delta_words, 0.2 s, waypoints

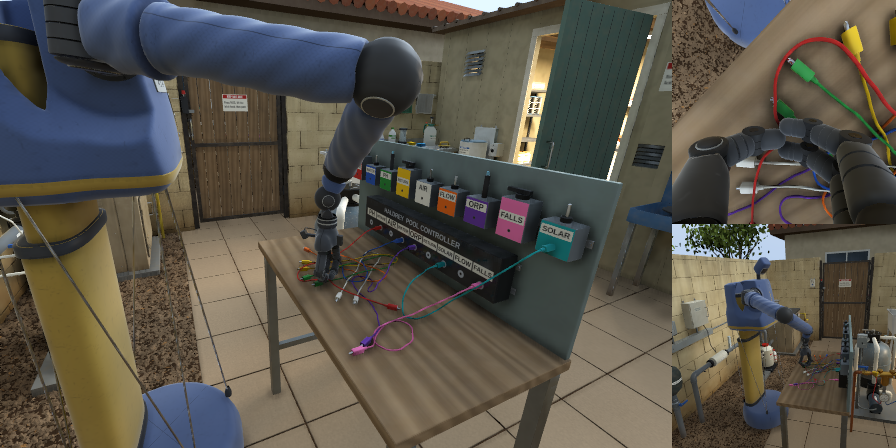R -20 520 958, 0 100 0, 33 0 94, 0, tips 0 -10 159, 15 4 160, -15 4 160. Base. Camera 550, 1 33 94, 100 -2 0

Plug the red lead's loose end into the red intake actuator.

R right 0 open 21t500485500i500520499m500520500 B500500500
